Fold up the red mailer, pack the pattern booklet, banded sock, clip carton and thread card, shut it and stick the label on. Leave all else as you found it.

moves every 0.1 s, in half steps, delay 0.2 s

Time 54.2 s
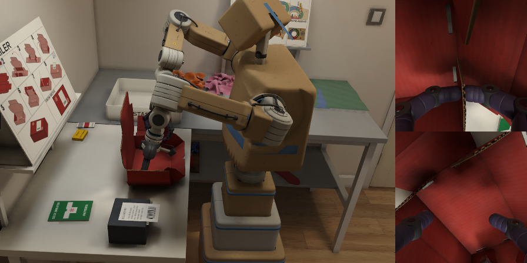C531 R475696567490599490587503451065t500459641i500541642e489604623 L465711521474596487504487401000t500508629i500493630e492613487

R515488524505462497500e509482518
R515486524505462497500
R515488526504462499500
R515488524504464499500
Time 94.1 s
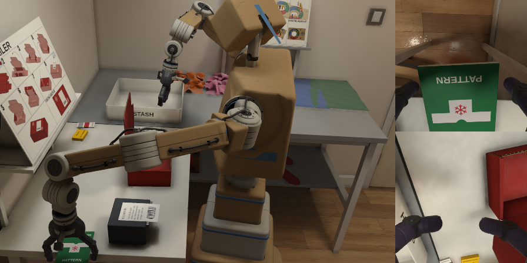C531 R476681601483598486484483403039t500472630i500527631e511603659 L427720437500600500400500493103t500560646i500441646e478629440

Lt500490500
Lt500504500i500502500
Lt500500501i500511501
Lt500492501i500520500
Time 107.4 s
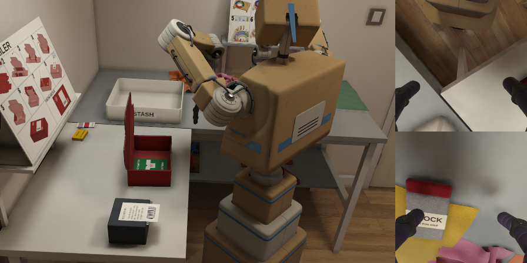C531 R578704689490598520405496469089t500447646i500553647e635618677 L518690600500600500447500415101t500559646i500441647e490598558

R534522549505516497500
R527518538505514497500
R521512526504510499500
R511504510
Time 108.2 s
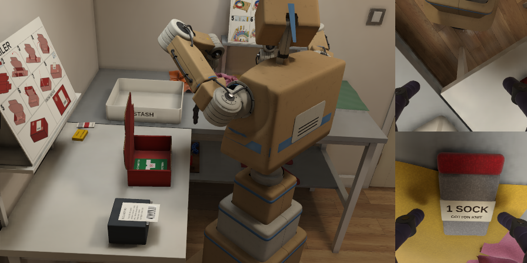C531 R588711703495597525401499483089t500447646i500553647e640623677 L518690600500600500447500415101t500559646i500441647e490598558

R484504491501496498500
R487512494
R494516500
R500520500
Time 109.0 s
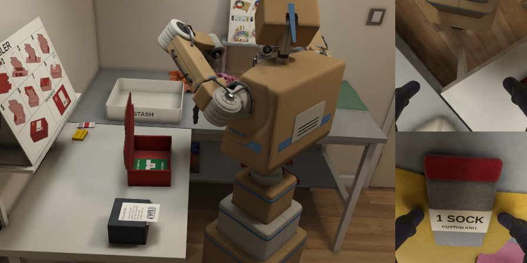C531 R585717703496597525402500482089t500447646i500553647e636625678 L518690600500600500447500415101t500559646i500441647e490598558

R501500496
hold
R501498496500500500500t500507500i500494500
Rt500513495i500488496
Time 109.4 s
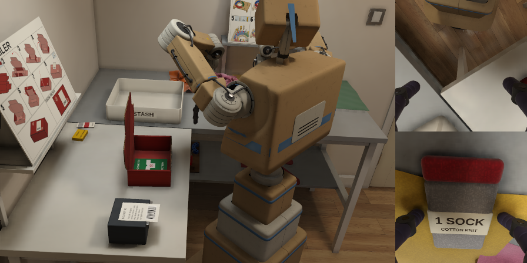C531 R585718703495597526402500482089t500447646i500553647e636625678 L518690600500600500447500415101t500559646i500441647e490598558

Ri500488495
R501498498t500499501i500497501
Rt500503503i500492502
Rt500509503i500485502
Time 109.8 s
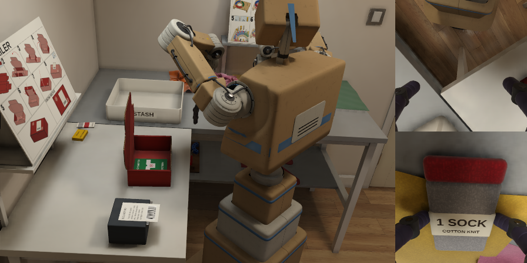C531 R585718703495597525402500482072t500456642i500545643e636626678 L518690600500600500447500415101t500559646i500441647e490598558

R501496496t500518496i500476494
R501492496
R501484498
R499472497
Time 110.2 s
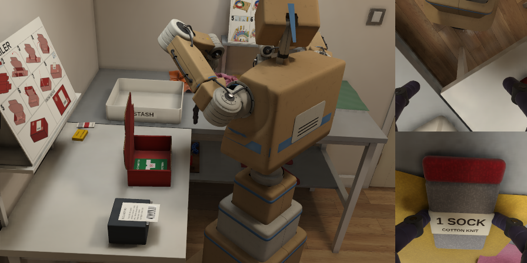C531 R585718703495597525402500482069t500457645i500543645e636625678 L518690600500600500447500415101t500559646i500441647e490598558

R499460496i500478496
R501446490
R503440484
R502458486
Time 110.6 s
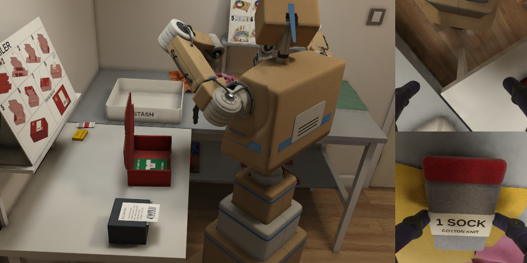C531 R585710702495597526402500481069t500457644i500543644e638622677 L518690600500600500447500415101t500559646i500441647e490598558

R503482492
hold
R501496498
R497492491
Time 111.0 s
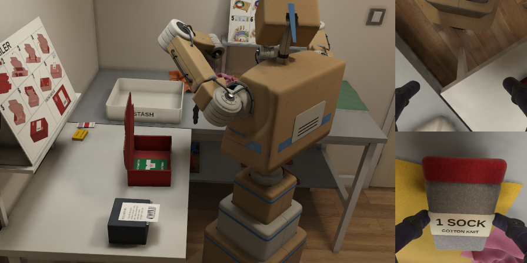C531 R586705701495597526402500482069t500457644i500543644e639620677 L518690600500600500447500415101t500559646i500441647e490598558

R485468461498498499500e482470496
R473444430e471446493
R465438408498496499500e462432487
R465448402496496499500e449434483
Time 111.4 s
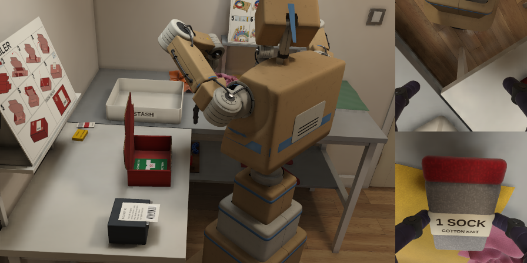C531 R584701696495597525402500481069t500457644i500543644e638618676 L518690600500600500447500415101t500559646i500441647e490598558

R464464398494498498500e439438480
R463476395494498498500e431452479
R462482393494496498500e425464479
R460482390494496498500e420470476
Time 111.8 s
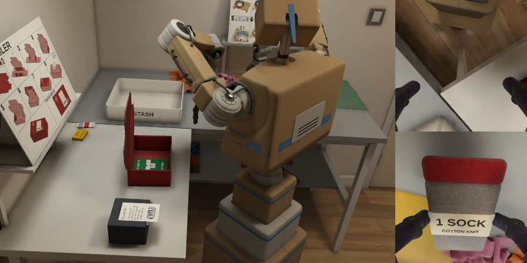C531 R576692676495597523402500479069t500457644i500543644e628604673 L518690600500600500447500415101t500559646i500441647e490598558

R459482388494496498500e416470468
R458482389494496498500e418472462
R460478390494496500500e421474453
R460476392494496500500e426472448
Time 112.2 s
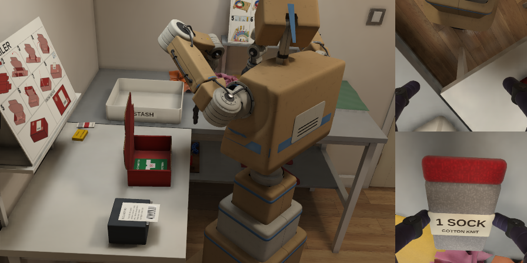C531 R568689654495598521403501476069t500457644i500543644e611596667 L518690600500600500447500415101t500559646i500441647e490598558

R465476407
R473478422496498499500
R486486453496498499500
hold
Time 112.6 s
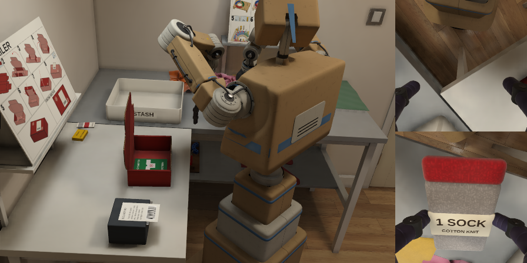C531 R560685634495598518403500474069t500457644i500543644e596590657 L518690600500600500447500415101t500559646i500441647e490598558

hold
R501498498
hold
B500500503
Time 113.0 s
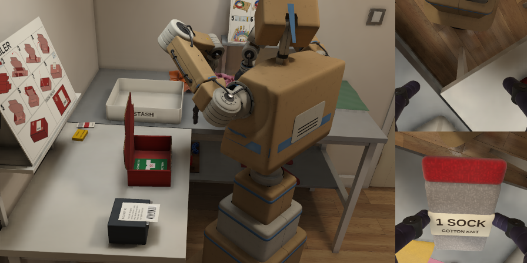C531 R559684630496598517404500474069t500457644i500543644e593589653 L518690600500600500447500415101t500559646i500441647e490598558

B501500510
B501500519
B502500528
B503500536
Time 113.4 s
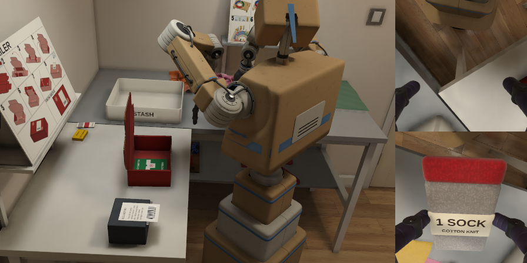C531 R557684629495599517404500472069t500457644i500543644e591589654 L517690599500600500448500414101t500559646i500441647e490598557

B503500543
B503500550
B504500557
B505500564
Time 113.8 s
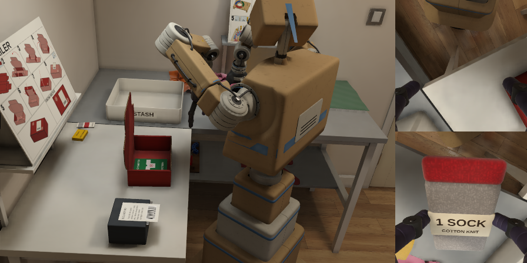C531 R548684627494599516408500461069t500457644i500543644e580589655 L512690592500600500458500409101t500559646i500441647e489598549

B505500569
B505501573
B506501579
B506500580
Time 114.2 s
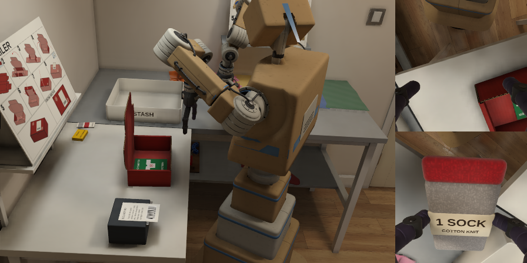C531 R532684620491599514417500444069t500457644i500543644e560589654 L504690579500600500476500403101t500559646i500441647e490598533

B506500583
B506501586
B507501588
B507500587
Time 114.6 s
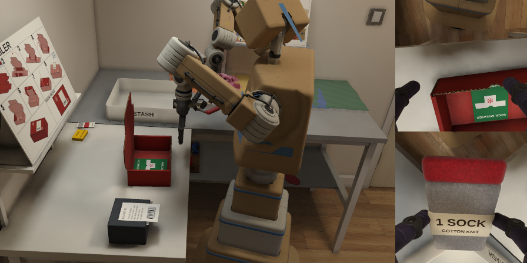C531 R516684608488599512432500427069t500457644i500543644e535589648 L497690561500600500499500400101t500559646i500441647e494598514

B506500585
B506501583
B506501582
B506500579
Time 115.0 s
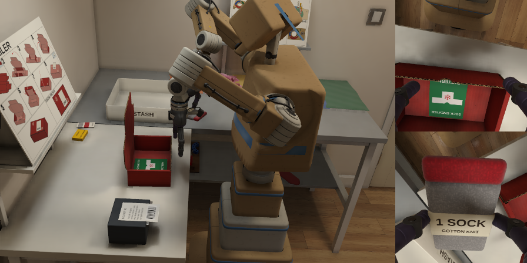C531 R500684589485599508455500411069t500457644i500543644e505589630 L495690539500600500527500404101t500559646i500441647e507598490

B505500575
B505501570
B505501564
B504500559
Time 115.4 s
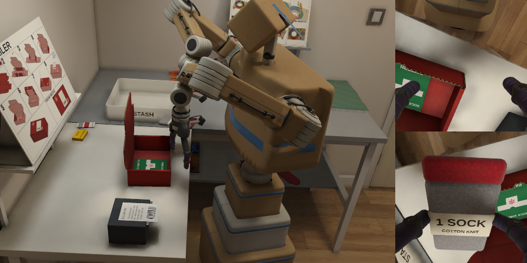C531 R492684571483599504476500403069t500457644i500543644e487589612 L498690521500600500548500412101t500559646i500441647e521598476

B503500553
B503500546
B503500539
B503500531
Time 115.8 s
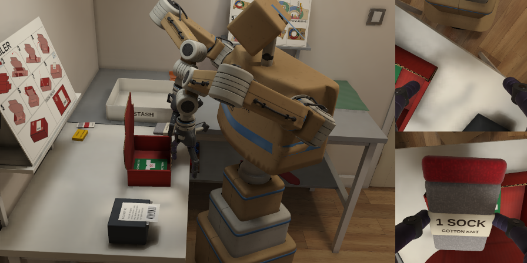C531 R488684558483599502492500400069t500457644i500543644e478589598 L503690509500600500561500421101t500559646i500441647e532598469

B502500523
B501500514
hold
hold
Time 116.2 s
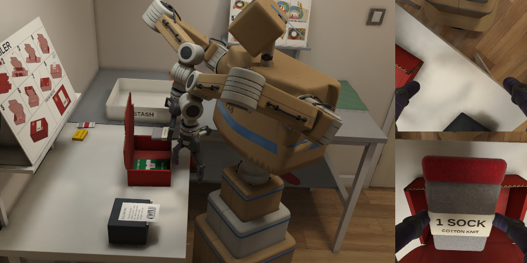C531 R487684552483599500499500400069t500457644i500543644e474589591 L505690504500600500566500425101t500559646i500441647e537598466

hold
R494502500499486502500
R488506498499470502500
R486506498497464501500
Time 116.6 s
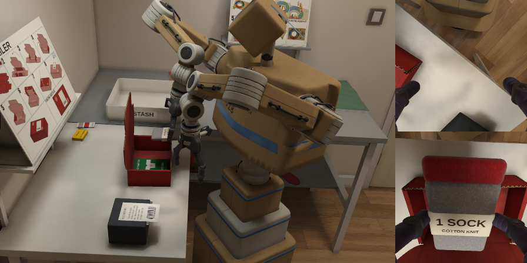C531 R487684551482598500503500400069t500457644i500543644e473589591 L505690504500600500567500426101t500559646i500441647e538598466

R486506498497462501500
R485506499499462504500
R485506499499464504500
R486506498497464503500
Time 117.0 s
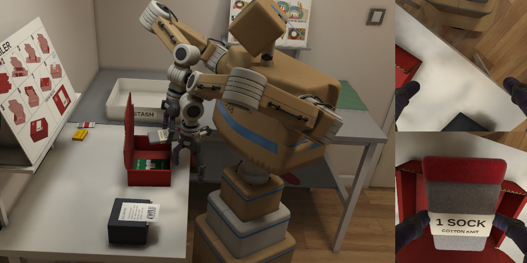C531 R483686551482598494530499404069t500457644i500543644e470592595 L505690504500600500567500425101t500559646i500441647e538598466

R486506498497464501500
R486504498499464502500
R484504497499462504500e487512525
R486506498497464503500e489512526
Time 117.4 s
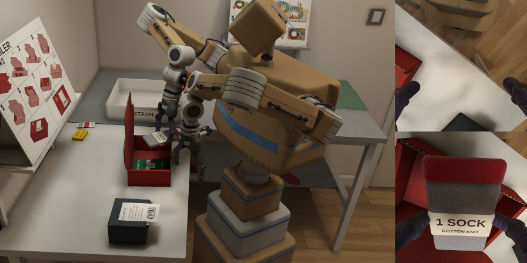C531 R480688550483598488551498414069t500457644i500543644e468594598 L505690504500600500567500425101t500559646i500441647e538598466

R486506498497464503500
R485506499499462502500
R485504499499462502500
R486506498497464503500
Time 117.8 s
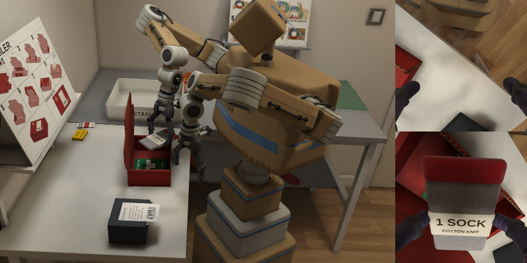C531 R476690550486597482574499433069t500457644i500543644e465598605 L505690504500600500567500425101t500559646i500441647e538598466

R484506497497464503500
R484506497499464504500
R486506498499462502500
R486514498497462501500
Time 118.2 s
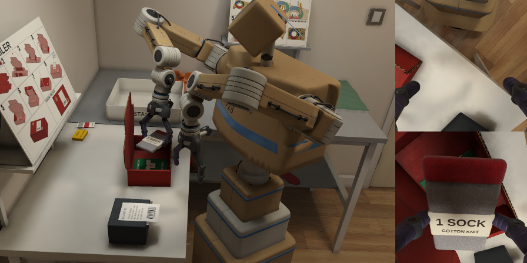C531 R472692549490597478589499455069t500457644i500543644e463602611 L505690504500600500567500425101t500559646i500441647e538598466

R486528498497466503500
R491558497499476504500e484542497
R496582499499486502500e482556484
R503578499e484556484
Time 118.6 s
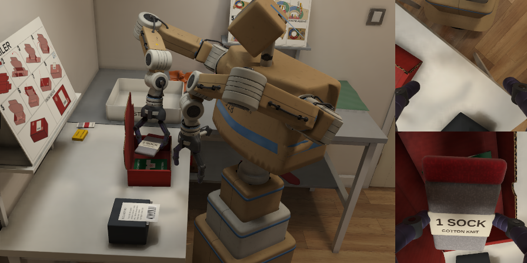C531 R469699549494597475597500477069t500457644i500543644e460609613 L505690504500600500567500425101t500559646i500441647e538598466

R504558499e490544486
R504540501
R502524501
R504514499
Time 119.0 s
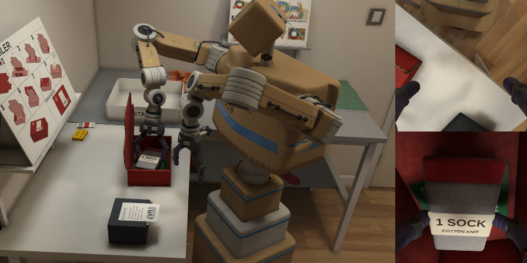C531 R469713548495597475598500480069t500457644i500543644e458618611 L505690504500600500567500425101t500559646i500441647e538598466

R503508499500500500500t500511498i500484498
Rt500504500i500494500
Rt500499502i500501502
Rt500497503i500503503
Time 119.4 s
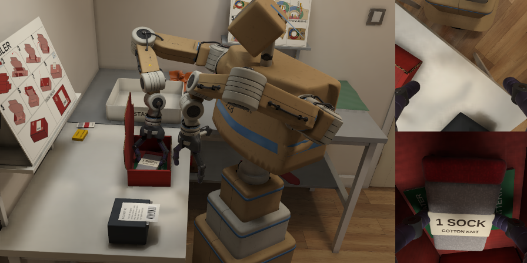C531 R469715548495597475598500480070t500456643i500543644e457620610 L505690504500600500567500425101t500559646i500441647e538598466

Rt500495502i500505502
Rt500490501i500510501
Rt500493500i500507500
hold
